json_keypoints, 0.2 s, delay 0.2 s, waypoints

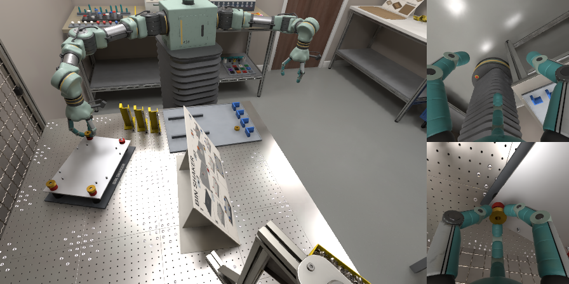R 479 -617 91, -1 0 -100, 90 -43 -1, 24, tips 0 -19 146, 17 9 147, -19 10 147. L 487 424 179, 0 1 -100, 97 -23 0, 94, tips 0 55 146, 47 -27 147, -47 -27 147. Base. Camera 1349 -493 767, -64 34 -69, 42 90 6
{"right": {"points": [479.5, -617.7, 210.8, 459.3, -607.9, 91.0, 498.5, -626.8, 90.7], "thumb": [0.0, -18.9, 146.4], "index": [17.1, 9.2, 146.6], "middle": [-18.7, 9.8, 146.6]}, "left": {"points": [486.6, 422.8, 298.5, 542.4, 410.6, 178.6, 431.7, 436.5, 178.4], "thumb": [0.0, 55.3, 146.5], "index": [47.3, -27.4, 146.5], "middle": [-47.1, -27.3, 146.7]}, "base": [0.0, 0.0, 0.000]}

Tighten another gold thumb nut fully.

{"right": {"points": [479.8, -618.3, 210.8, 455.7, -605.3, 91.0, 502.2, -630.5, 90.6], "thumb": [0.0, -23.3, 145.5], "index": [21.3, 11.6, 145.9], "middle": [-21.7, 11.3, 145.7]}, "left": {"points": [486.6, 424.1, 298.2, 542.0, 411.0, 178.5, 432.5, 437.2, 177.9], "index": [47.0, -27.1, 146.4], "middle": [-46.8, -27.4, 145.9]}, "base": [0.2, 0.7, -0.001]}
